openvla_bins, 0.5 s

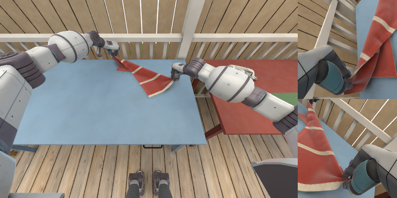R 187 -158 832, -3 46 89, -25 -86 43, 0, tips 18 45 153, 30 64 155, 5 65 155. L -292 -383 952, -17 13 98, -89 41 -21, 0, tips 21 -47 153, 30 -62 155, 6 -61 154. Base. Head 0 58. Camera 1503, 0 -53 -85

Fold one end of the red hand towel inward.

130 130 131 128 129 130 0 128 128 128 128 128 128 128 128 128 131 130 131 127 128 128 0 128 128 128 128 128 128 128 128 128 128 128 128 128 128
